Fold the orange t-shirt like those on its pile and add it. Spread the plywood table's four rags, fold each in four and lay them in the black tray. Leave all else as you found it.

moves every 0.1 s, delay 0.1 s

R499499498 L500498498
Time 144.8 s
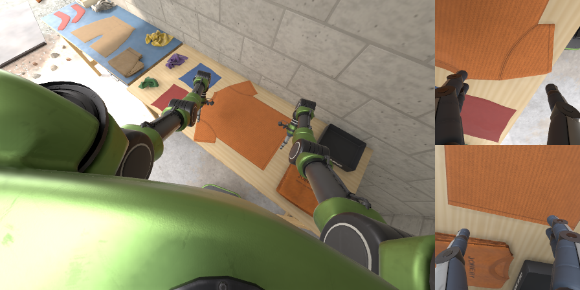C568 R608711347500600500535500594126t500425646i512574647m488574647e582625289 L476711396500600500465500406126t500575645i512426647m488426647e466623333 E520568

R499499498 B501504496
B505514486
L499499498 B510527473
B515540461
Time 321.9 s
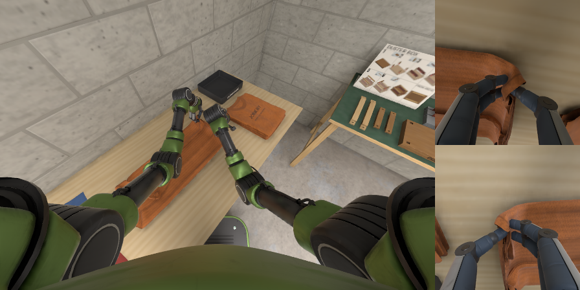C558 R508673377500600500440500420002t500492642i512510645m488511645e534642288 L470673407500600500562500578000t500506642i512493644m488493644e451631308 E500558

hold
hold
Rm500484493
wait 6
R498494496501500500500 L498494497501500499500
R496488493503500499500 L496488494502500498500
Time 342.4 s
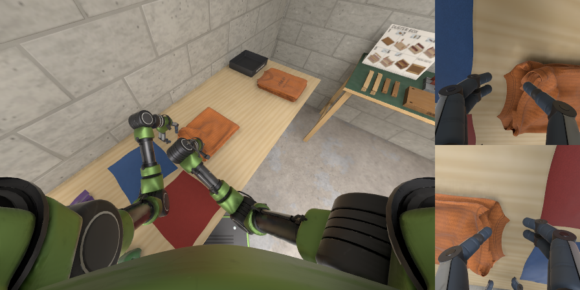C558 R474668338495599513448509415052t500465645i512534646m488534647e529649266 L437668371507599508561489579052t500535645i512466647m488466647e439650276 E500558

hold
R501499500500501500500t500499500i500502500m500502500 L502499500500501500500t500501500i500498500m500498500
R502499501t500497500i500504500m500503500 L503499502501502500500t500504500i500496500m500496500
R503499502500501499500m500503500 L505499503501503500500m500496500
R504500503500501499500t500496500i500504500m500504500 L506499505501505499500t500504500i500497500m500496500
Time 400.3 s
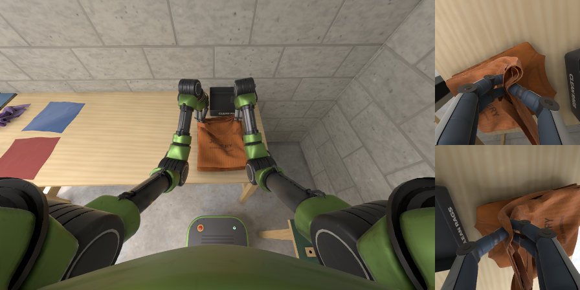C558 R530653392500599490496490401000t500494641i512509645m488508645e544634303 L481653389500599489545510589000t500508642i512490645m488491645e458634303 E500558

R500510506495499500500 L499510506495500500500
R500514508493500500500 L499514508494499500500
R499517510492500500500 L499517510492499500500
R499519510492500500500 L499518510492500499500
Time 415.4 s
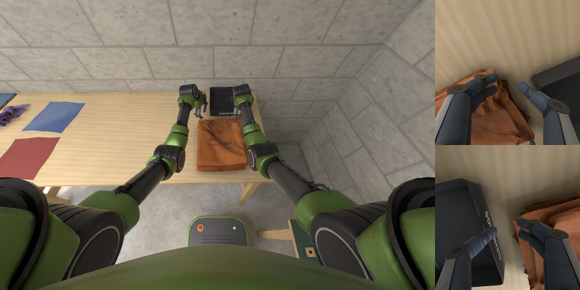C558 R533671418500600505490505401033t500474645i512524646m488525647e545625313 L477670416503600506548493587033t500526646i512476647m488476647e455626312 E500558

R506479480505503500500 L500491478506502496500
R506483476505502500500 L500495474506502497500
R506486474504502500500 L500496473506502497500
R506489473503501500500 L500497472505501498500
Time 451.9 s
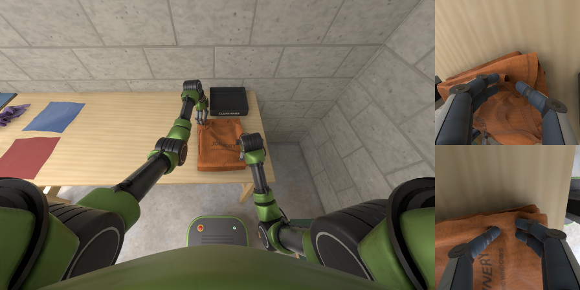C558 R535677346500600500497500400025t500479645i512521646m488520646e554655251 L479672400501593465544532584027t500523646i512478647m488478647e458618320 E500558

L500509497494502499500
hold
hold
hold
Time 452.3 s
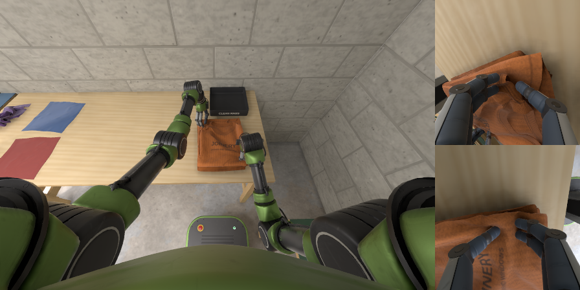C558 R535677346500600500497500400025t500479645i512521646m488520646e554655251 L479674399501591460546536582027t500523646i512478647m488478647e458615322 E500558

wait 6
L501499498t500496499i500503499m500503499
L501499497t500490497i500508498m500508498
L501500496t500482493i500514495m500515495
L500500496t500477489i500519493m500519493
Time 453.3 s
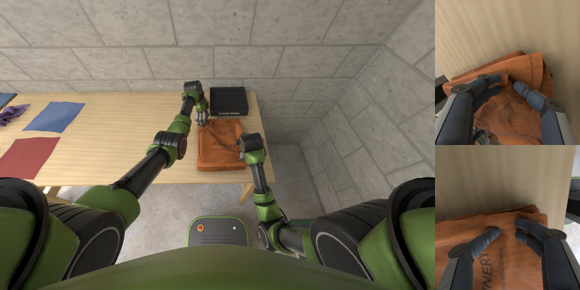C558 R535677346500600500497500400025t500479645i512521646m488520646e554655251 L480674399501591460546536582011t500514643i512485645m488485645e458615322 E500558

L500500496t500481491i500516494m500516494
L500500496i500512496m500511496
L500500496m500511496
L500499496t500489495i500511496
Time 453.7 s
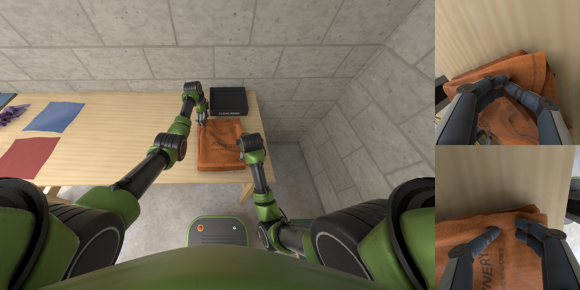C558 R535677346500600500497500400025t500479645i512521646m488520646e554655251 L479674398501591460546536582000t500505639i512492643m488492643e458617321 E500558

L500499496t500488495
Li500511495m500511495
L501500497t500487494i500512495m500512495
L501500497i500513495
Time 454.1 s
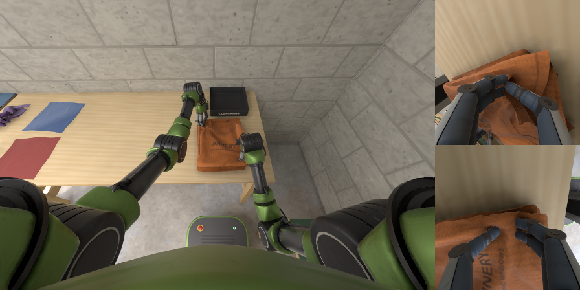C558 R535677346500600500497500400025t500479645i512521646m488520646e554655251 L479674397501591460546536582000t500505640i512492644m488492644e458618320 E500558

hold
Lt500487493m500513494
L500500498t500486493i500513494
hold
Lm500513494
Li500514494
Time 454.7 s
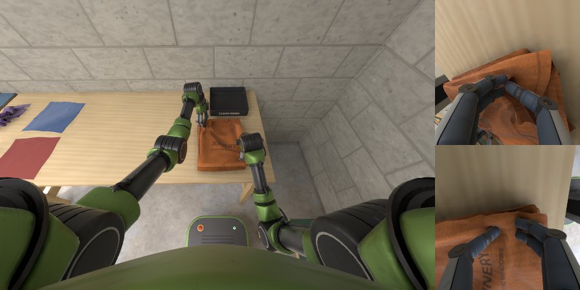C558 R535677346500600500497500400025t500479645i512521646m488520646e554655252 L480675397501591460546536582000t500505641i512492644m488492644e458618319 E500558

Lm500514494
hold
hold
Lt500485492
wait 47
L500497501
L499495503
L498493507
L496493511
L495494514501500500500
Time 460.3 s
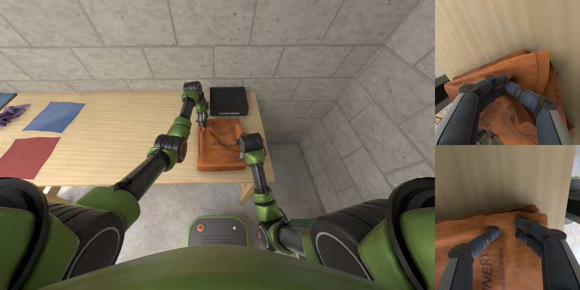C558 R535677346500600500497500400025t500479645i512521646m488520646e554655252 L479673398501591459546536581000t500505641i512492645m488493644e458616321 E500558

L495497515503500500500
L495499515505500500500i500515493
L495502514505500500500
L495502513505500500500
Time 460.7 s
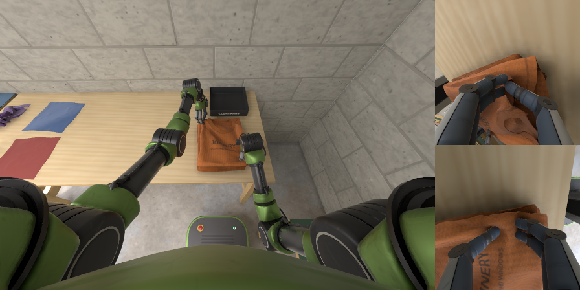C558 R535677346500600500497500400025t500479645i512521646m488520646e554655251 L478673402501592461546534582000t500505641i512492645m488493644e457612323 E500558

L496503510504500500500m500514493
L497502506
hold
hold
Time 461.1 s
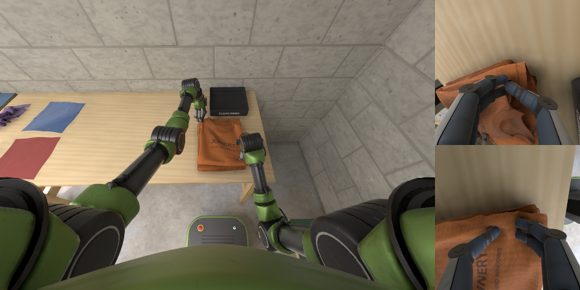C558 R535677346500600500497500400025t500479645i512521646m488520646e554655252 L477674406501594465546531584000t500505641i512492645m488493644e457611325 E500558

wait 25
R501503499
R501497500
R500489503500502500500
R500479511499503500500
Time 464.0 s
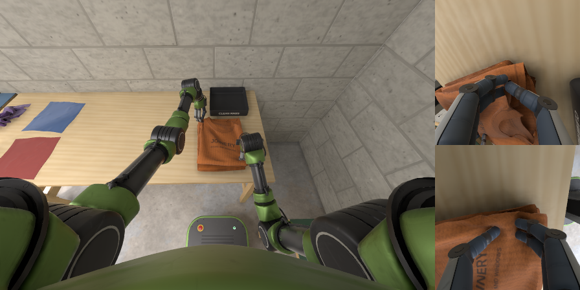C558 R535676346500600500497500400025t500479645i512521646m488520646e554655252 L476674406501594466546530584000t500505641i512492645m488493644e456610325 E500558

R499472521499503500500
R498471531498503500500t500499500
R498475539498502499500t500498500i500502501m500502500
R498479543498502499500m500503500
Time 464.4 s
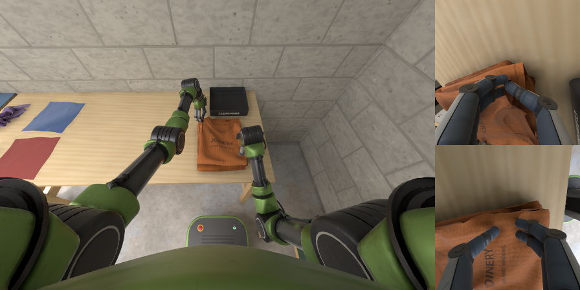C558 R535669353500600499494499400027t500477646i512521646m488521647e551653264 L476674406501594466546530584000t500505641i512492645m488493644e456611324 E500558

R498483546498501500500
R498486547498501500500i500501500
R498488548498501500500m500500499
R498492548497502500500
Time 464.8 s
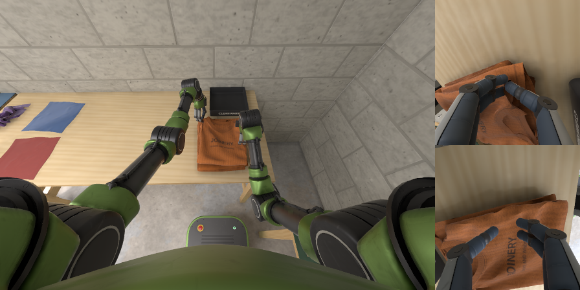C558 R535664365500600496492496400030t500476646i512523647m488523647e549650276 L476674406501594466546530584000t500505641i512492645m488493644e456611324 E500558

R498495549496502500500t500501500i500499500m500499500
R498498549494502500500
R498501550493502499500m500501501
R498504549492502499500t500501500i500499500m500499500
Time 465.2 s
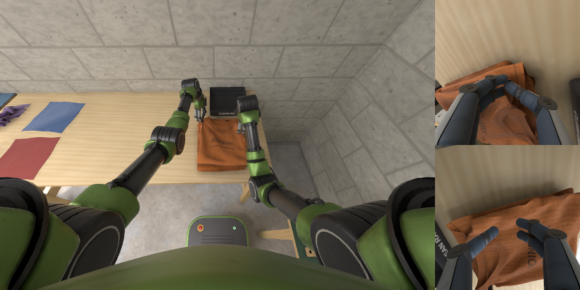C558 R534662383500600490490490401029t500477646i512522647m488523647e546640295 L476674406501594466546530584000t500505641i512492645m488493644e456611324 E500558

R497507547492502499500
R498508540493502500500i500499500m500498500
R498507531495501500500
R499505519
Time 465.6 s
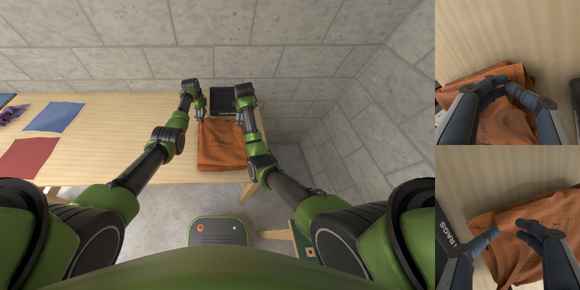C558 R533664396501598482488482402028t500477646i512522647m488522647e545631306 L476674406501594466546530584000t500505641i512492645m488493644e456611324 E500558

hold
hold
hold
hold
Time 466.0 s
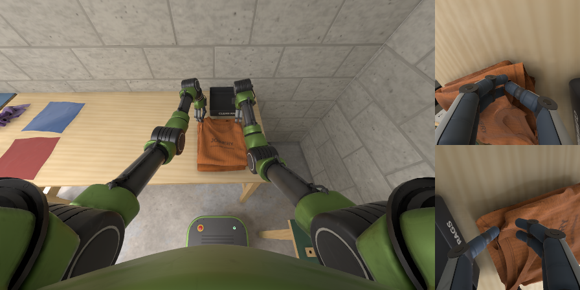C558 R533666401501598479488479403027t500477646i512521647m488521647e545626311 L476674406501594466546530584000t500505641i512492645m488493644e456611324 E500558

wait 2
R500503498498500500500
R501506498496500500500
R501512497493500500500
R502517495491500500500
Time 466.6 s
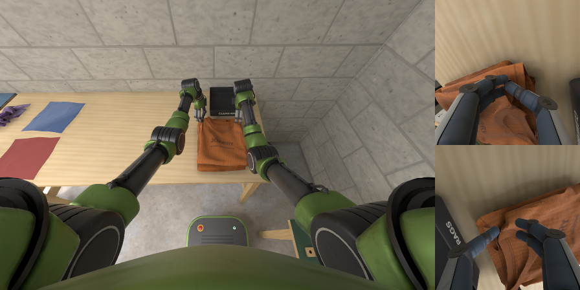C558 R533666400501598478488478403027t500477646i512521647m488521647e545626312 L476674406501594466546530584000t500505641i512492645m488493644e456611324 E500558

R502520494490500500500
R502520494491500500500
R502518495492500500500
R501514495494500500500
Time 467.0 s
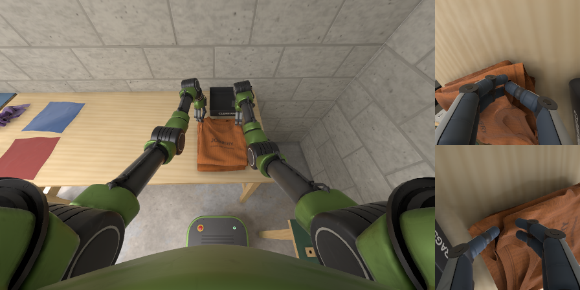C558 R534672399500595468488468406027t500477646i512521647m488521647e545622315 L476674406501594466546530584000t500505641i512492645m488493644e456611324 E500558

R500508497496500500500
R500504497
hold
hold
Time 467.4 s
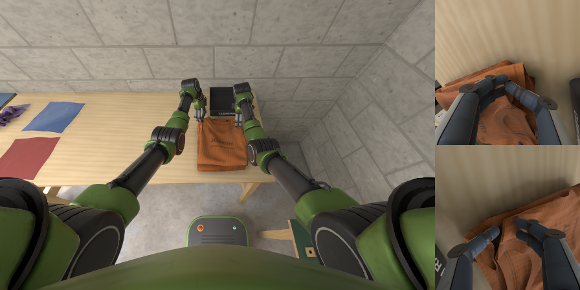C558 R534676398500593463488463408026t500478645i512521647m488521647e545620317 L476674406501594466546530584000t500505641i512492645m488493644e456611324 E500558

hold
R500502497t500503499i500497499m500497499
R500502496t500510497i500492498m500492498
R500502495t500518493i500485495m500485495
R500501494t500522490i500482493m500482493
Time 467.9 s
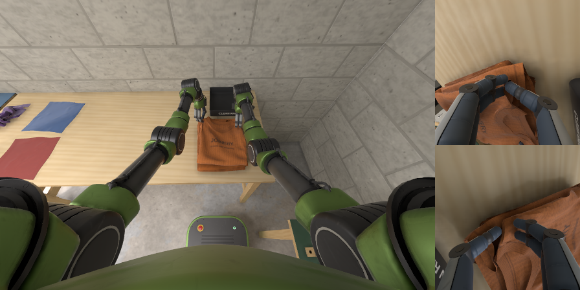C558 R534676398500593463488463408016t500484643i512517646m488517646e545620316 L476674406501594466546530584000t500505641i512492645m488493644e456611324 E500558

Rt500518492i500484494m500484494
R500499495i500489496m500489496
R500499495
R500499495t500511496i500490497m500489496
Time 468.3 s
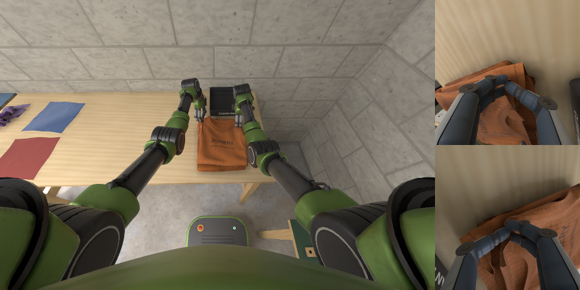C558 R534676397500593463488463408000t500495639i512506642m488508643e545621315 L476674406501594466546530584000t500505641i512492645m488493644e456611324 E500558

R500500495t500511495i500490496
R500500495m500488495
R500500495t500512494i500489495m500487495
hold
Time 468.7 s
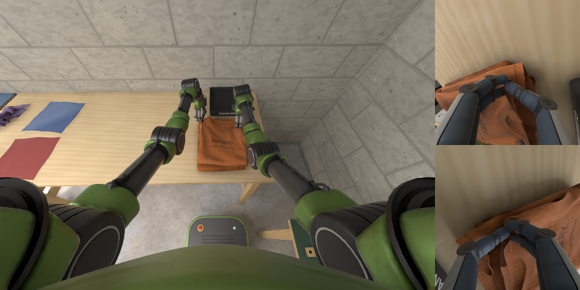C558 R534676396500593463488463408000t500496640i512506643m488508644e545623314 L476674406501594466546530584000t500505641i512492645m488493644e456611324 E500558

R500499496
Rt500513494i500489495m500486494
hold
Ri500488495
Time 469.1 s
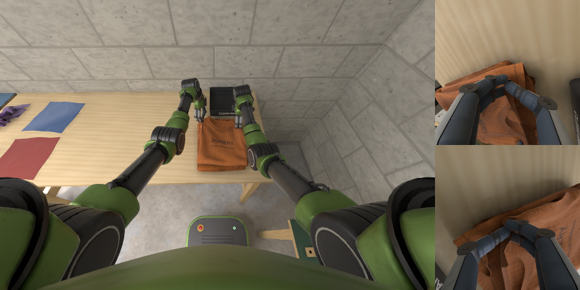C558 R534676395500593463488463408000t500496641i512505644m488507644e545624314 L476674406501594466546530584000t500505641i512492645m488493644e456611324 E500558

Rt500514493
Rm500485493
Ri500487494
hold
Rt500515492
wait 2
R501498501
R501496503m500484493 L500499498
R502493507 L501500497
R503492510
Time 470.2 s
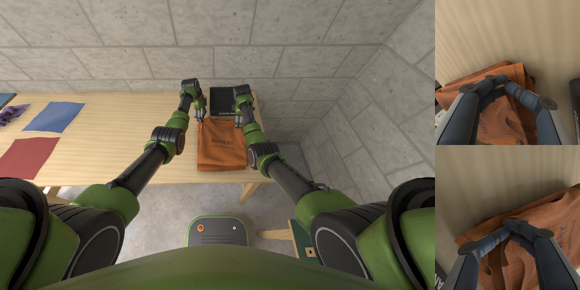C558 R534676396500593462488463408000t500496641i512505644m488507645e545623315 L476674406501594466546530584000t500505641i512492645m488493644e456611324 E500558

R503493513 L501501497
R503496515501500500500 L501502497
R503500515502500500500 L501503496
R503502515503500500500 L501504496
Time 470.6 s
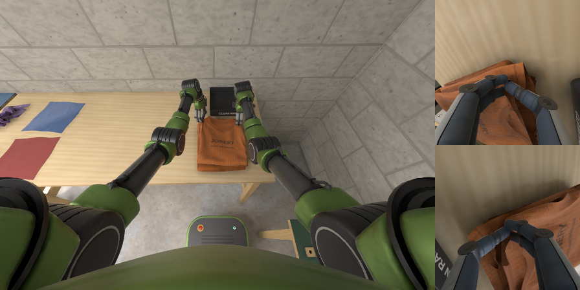C558 R535675401500593463488463408000t500496641i512505644m488507645e545617319 L477675405501594466546530584000t500505641i512492645m488493644e457612323 E500558

R502503513503500500500 L500503496
R502504510 L500503497
hold
R501501502
